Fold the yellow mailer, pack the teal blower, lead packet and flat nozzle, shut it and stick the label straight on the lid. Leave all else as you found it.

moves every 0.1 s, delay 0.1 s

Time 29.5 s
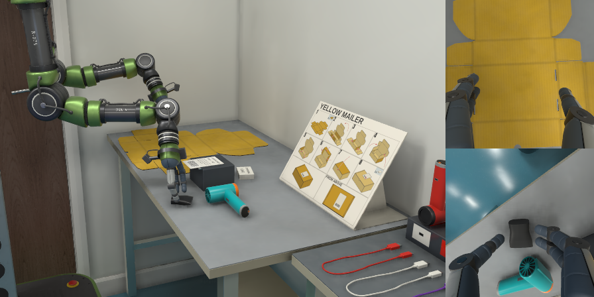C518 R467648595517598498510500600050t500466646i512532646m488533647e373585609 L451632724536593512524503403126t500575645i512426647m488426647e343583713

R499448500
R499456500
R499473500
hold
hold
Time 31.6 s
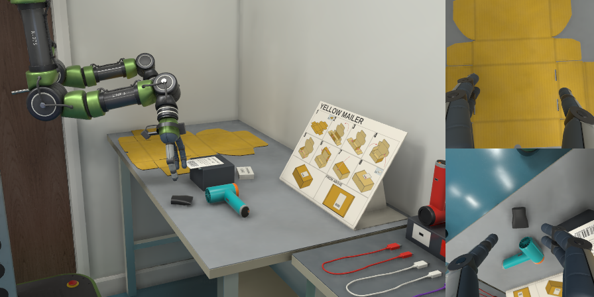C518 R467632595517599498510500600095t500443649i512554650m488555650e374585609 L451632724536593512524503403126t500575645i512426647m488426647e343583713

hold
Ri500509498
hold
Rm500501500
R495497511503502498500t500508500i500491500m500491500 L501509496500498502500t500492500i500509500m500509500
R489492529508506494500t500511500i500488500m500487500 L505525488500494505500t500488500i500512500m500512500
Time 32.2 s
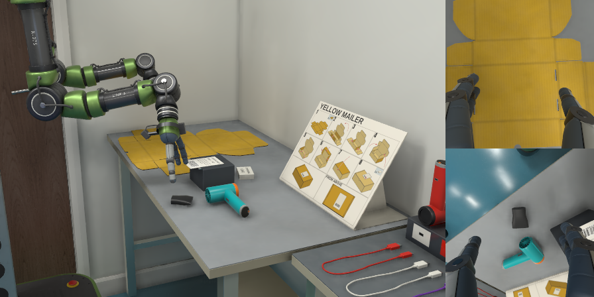C518 R467632596517598498510500600126t500426646i512574647m488574646e373585609 L451632724535593512525503403126t500575646i512426647m488426647e343583713

R483488547512509491500t500511500i500489500m500488500 L509541481499490508500t500489500i500511500m500511500
R479487555515511490500t500510499i500490499m500489499 L510549477499488510500t500489500i500511500m500511500
R478486558516512490500t500510500i500489500m500488500 L508542480499489508500t500489500i500511500m500511500
R478487559517512490500t500511500i500489500m500488500 L505525488t500489500i500511500m500511500
R477487559516512490500t500511500i500488500m500487498 Lt500489500i500511500m500511500
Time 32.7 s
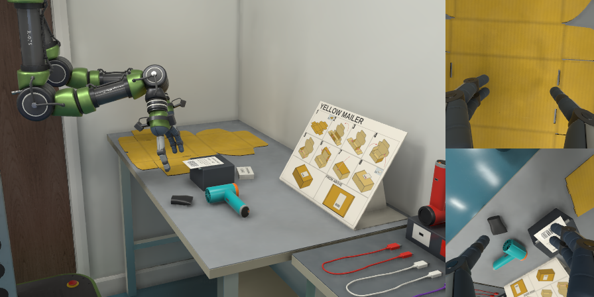C518 R461628616531594512522480595093t500443646i512555647m488553646e363585607 L455649717522596516537506407093t500556646i512446647m488446647e351581712

R477489559516512490500t500511498i500489496m500488493 L499501499500500500500t500489498i500511497m500511497
R475492560515513491500t500511493i500489492m500487487 Lt500489493i500511492m500511492
R474496560515514493500t500512488i500487485m500489487 Lt500488487i500512486m500512486
R473501559514514495500t500512486i500490487m500496493 Lt500490490i500507493m500507493
R472505558514514496500t500504493i500496493m500497496 Lt500493498i500504499m500504499
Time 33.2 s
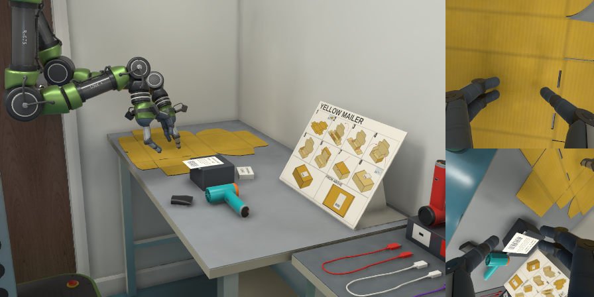C518 R451624642547585524536457583054t500462637i512534636m488533633e358584600 L455650716522596516538507408056t500538637i512465637m488465637e352581712

R471509557513515498500t500503495i500499497m500499498 Lt500498496i500502496m500502496
R470513556512515499500t500503500i500498499m500497498 Lt500497498i500503498m500503498
R469517555510516501500t500502498i500499500m500500499 Lt500488495i500509497m500509497
R468520554510515503500 Lt500500499i500499500m500499500
R468522553509515504500m500501500 Lt500495497i500504498m500504498
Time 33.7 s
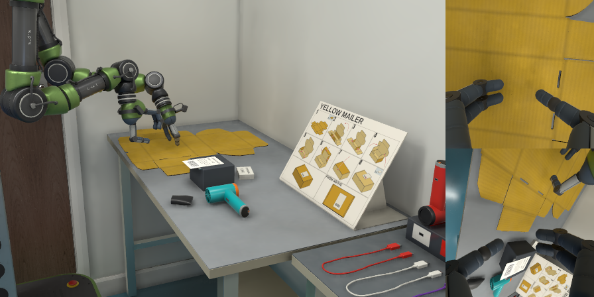C518 R440629666555579526551443565046t500468631i512531631m488531630e363584598 L455650716522596516538507408039t500528632i512471634m488471634e352581712

R467525552509515505500 Lt500505498i500498497m500498497
R468526551508516506500
R467527550508516506500
R467527550508516506500
R467527551508515506500
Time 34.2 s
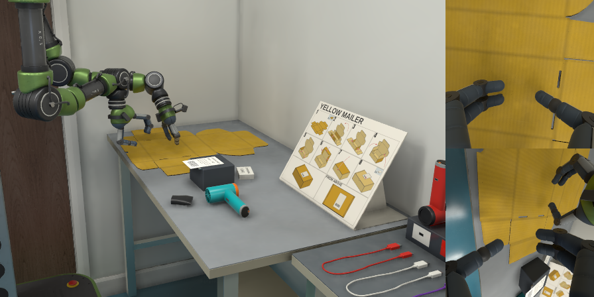C518 R426639687555580522568441544046t500468630i512531631m488531630e370585606 L455650716522596516538507408045t500532630i512470631m488470631e351581712

R473522542507512506500 Li500499500m500499500
R483513526505508504500
hold
hold
hold
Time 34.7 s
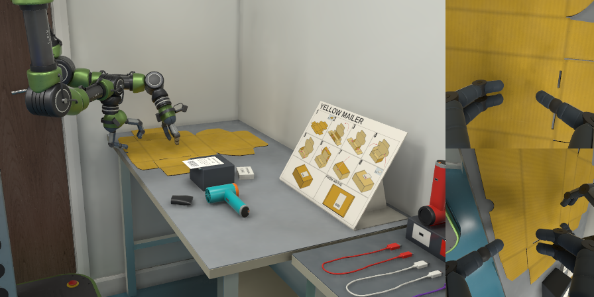C518 R418646700554582520576442530046t500468630i512531631m488531630e373585613 L455650716522596516538506408046t500532630i512469631m488469631e351581712

hold
hold
hold
R500500500
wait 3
R499508500 L499511500
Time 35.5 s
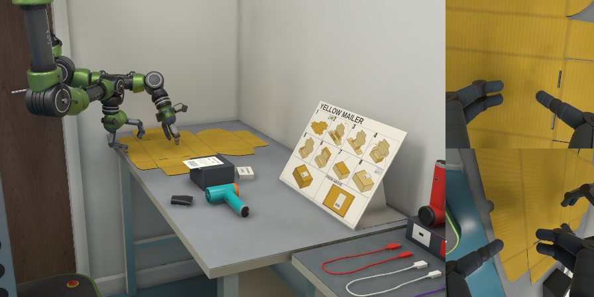C518 R418646700554582521576442530046t500468630i512531631m488531630e373585613 L455650716522596516538506408046t500532630i512469631m488469631e351581712

R499516500 L499521500
R499520500 L499526500
R499518499 L500522500
R499514499 L500517500
R500510500 L499514499
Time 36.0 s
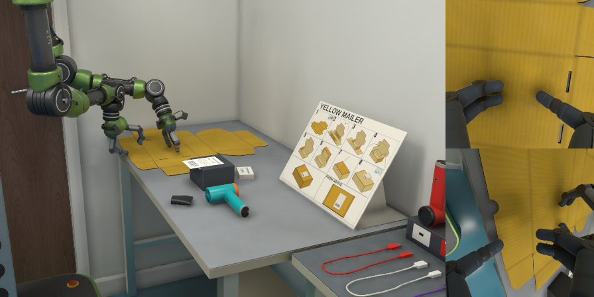C518 R418653701554582521576442530046t500468630i512531631m488531630e373585614 L455658716522596516538506408046t500531629i512469631m488469631e354580713

R505506502
R510502504 Lt500502502
R511500504 L498509501
R510499504 Lt500503503
R509497503 Lt500504503m500501501
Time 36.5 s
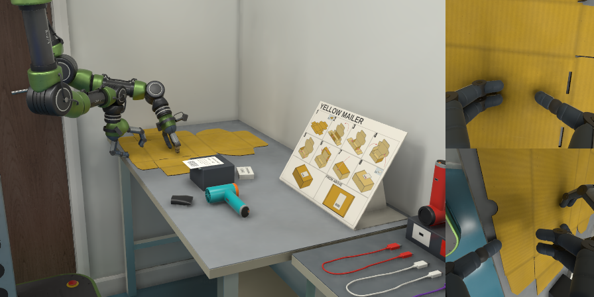C518 R420654701553582521577443530050t500464629i512531631m488531630e374585616 L456659716523596515538505408045t500530628i512469631m488468630e355580713

R508494503t500505500
R508490503t500507500 Lt500505504
R508488503t500509499 Lm500501501
R508485504t500511499 Lt500505504m500501501
R509484504t500512498 Lt500506504
